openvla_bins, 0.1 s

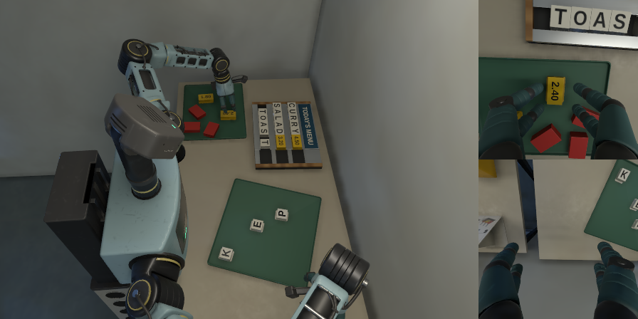R 181 323 834, 0 60 80, -8 -79 60, 112, tips 19 -66 131, 19 66 131, -19 66 131, -19 -66 131. L -40 -223 1522, 16 59 79, 8 79 -60, 43, tips 19 29 131, 19 -29 131, -19 -30 131, -19 30 131. Base. Camera 1162, 0 -60 -80

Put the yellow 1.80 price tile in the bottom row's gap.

128 128 128 128 128 128 255 128 128 128 128 128 128 128 128 128 128 128 128 115 119 137 128 124 130 98 128 128 128 128 128 128 128 128 128 128 128 128 128 128 128
